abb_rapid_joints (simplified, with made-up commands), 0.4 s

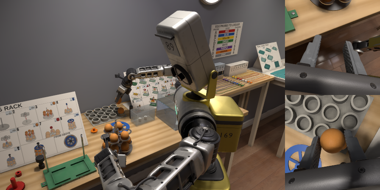R joints 71 92 -75 104 -106 62 33, 438 -507 1008, 45 -14 -88, -29 -96 0, 42. L joints 93 57 -110 123 -70 33 -39, 358 65 988, 2 -72 -69, -100 -3 0, 40. Torso joints 458. Base. Camera 197 770 1617, 6 -91 -41, -100 -7 0
T_ROB_R: MoveAbsJ [71.3,92.0,-75.4,104.4,-105.7,61.8,33.5], v10, fine, tool0;
T_ROB_R: g_MoveTo 42.1;
T_ROB_L: MoveAbsJ [92.5,57.3,-110.0,123.2,-70.2,33.4,-39.3], v10, fine, tool0;
T_ROB_L: g_MoveTo 40.4;
Set_torso [457.9];
Set_base [0.0,0.0,0.0];

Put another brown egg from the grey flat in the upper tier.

T_ROB_R: MoveAbsJ [73.8,96.3,-75.4,111.0,-96.7,60.8,15.9], v150, fine, tool0;
T_ROB_R: g_MoveTo 37.4;
T_ROB_L: MoveAbsJ [94.1,57.3,-110.8,123.5,-69.3,33.3,-39.4], v20, fine, tool0;
Set_torso [453.4];
